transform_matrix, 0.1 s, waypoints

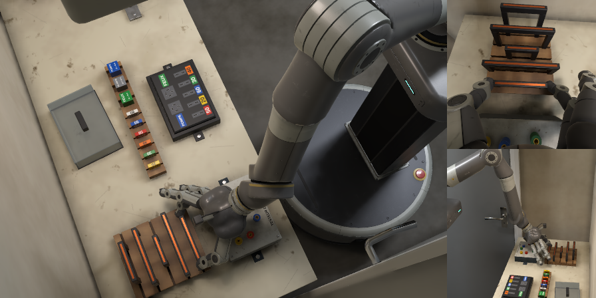R 670 141 44, 64 -1 -77, -1 -100 0, 104, tips 0 -67 176, 30 114 166, 0 60 178, -30 114 166. Camera 691 348 1256, -13 -29 -95, -91 41 0
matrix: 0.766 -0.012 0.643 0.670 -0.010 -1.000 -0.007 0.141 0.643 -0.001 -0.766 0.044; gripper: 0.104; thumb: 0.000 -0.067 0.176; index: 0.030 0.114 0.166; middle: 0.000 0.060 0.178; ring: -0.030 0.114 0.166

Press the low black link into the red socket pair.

matrix: 0.768 -0.005 0.641 0.670 -0.003 -1.000 -0.004 0.141 0.641 0.001 -0.768 0.047; gripper: 0.089; thumb: 0.000 -0.015 0.167; index: 0.030 0.108 0.170; middle: 0.000 -0.014 0.152; ring: -0.030 0.108 0.170
